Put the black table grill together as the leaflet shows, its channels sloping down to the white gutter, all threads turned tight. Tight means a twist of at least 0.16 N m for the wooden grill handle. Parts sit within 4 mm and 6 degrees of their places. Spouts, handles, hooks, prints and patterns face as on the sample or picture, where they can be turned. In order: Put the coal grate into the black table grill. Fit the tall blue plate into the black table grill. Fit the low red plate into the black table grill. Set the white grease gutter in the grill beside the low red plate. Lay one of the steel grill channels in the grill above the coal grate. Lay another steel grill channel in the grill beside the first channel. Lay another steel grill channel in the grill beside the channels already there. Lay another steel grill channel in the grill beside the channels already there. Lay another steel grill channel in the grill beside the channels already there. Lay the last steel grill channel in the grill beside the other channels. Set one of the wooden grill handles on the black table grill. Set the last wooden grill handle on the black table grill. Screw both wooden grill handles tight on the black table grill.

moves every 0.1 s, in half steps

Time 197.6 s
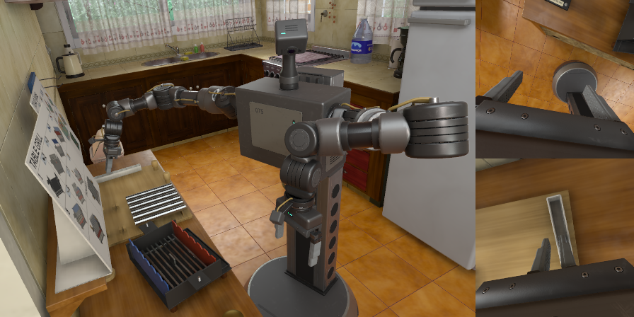C527 R330682598470594484452500588017e409603623 L521648409493600499445497584110e581563388

R497524502
R496534501
R496534498
R496522498
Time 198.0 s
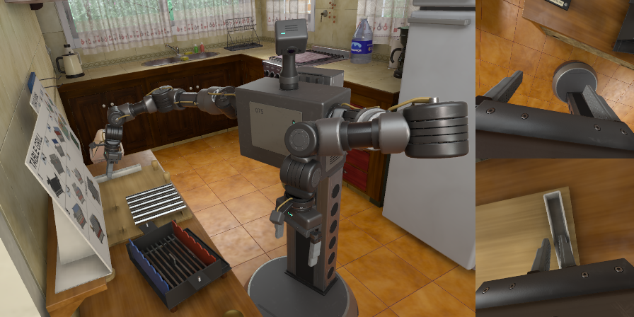C527 R329688598470594484452500588017e408606621 L521648409493600499445497584110e581563388

R497510500500502500500
hold
R502498499
R502498499500500500483
